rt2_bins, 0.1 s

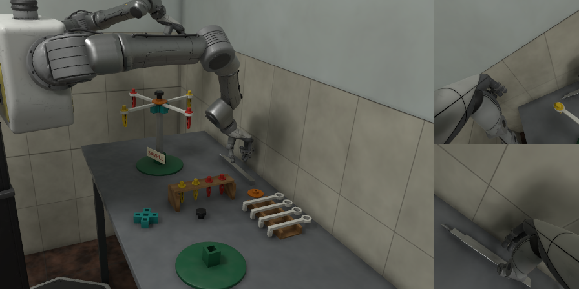R 738 -131 63, 0 -1 -100, 98 -19 0, 35, tips 14 25 134, 25 76 136, 7 76 135, -11 43 71. L 659 232 431, 0 0 -100, -100 0 0, 104, tips 9 10 133, 25 -112 135, 7 -113 135, -11 -113 131. Base. Camera -199 -1176 705, 57 72 -39, 80 -60 5

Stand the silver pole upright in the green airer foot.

0 128 128 127 128 128 128 169 128 128 128 128 128 128 128 128 128 128 128 128 128 128 128 128 128 128 0 128 128 128 128 128 128 128 128 128 128 128 128 128 128 128
